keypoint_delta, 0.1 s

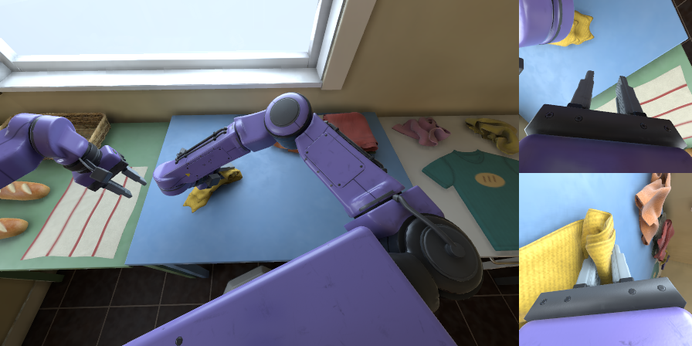R -110 565 374, 57 62 54, 45 -78 43, 22. L -348 471 256, 26 96 1, -70 20 -68, 39. Base. Head -24 57. Camera 1433, 0 84 54, 100 0 0

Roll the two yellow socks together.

R496501497501500500506489503 L500500500 B500500500
